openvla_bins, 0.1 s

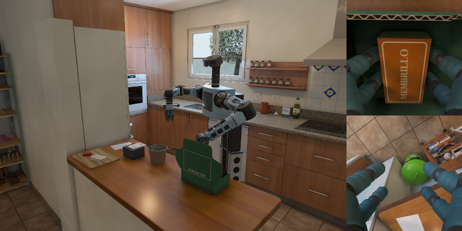R -34 28 2012, -1 97 24, 25 24 -94, 46, tips 18 -31 131, 19 31 131, -19 31 131, -19 -31 131. L 164 355 1370, 0 97 23, 71 16 -68, 50, tips 19 33 131, 19 -33 131, -19 -33 131, -19 33 131. Base. Camera 1627, -1 -97 -23

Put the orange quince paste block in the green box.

128 128 128 128 128 128 105 128 128 128 128 128 128 128 128 128 128 128 128 128 128 128 128 128 128 124 128 130 128 128 126 128 128 126 128 128 130 128 128 128 128
